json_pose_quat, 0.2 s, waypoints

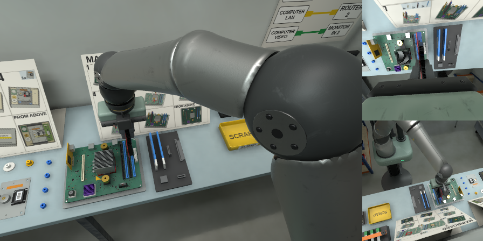R 512 286 157, 0 0 -100, 0 -100 0, 12. Base. Camera 135 258 668, 60 -20 -78, -24 -97 6
{"arm": {"position": [0.512, 0.286, 0.157], "rotation": [0.000, -1.000, 0.000, -0.002], "gripper": 0.012}, "base": [0.000, 0.000, 0.000]}

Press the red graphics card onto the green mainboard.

{"arm": {"position": [0.510, 0.337, 0.154], "rotation": [0.002, -1.000, 0.000, -0.002], "gripper": 0.000}}
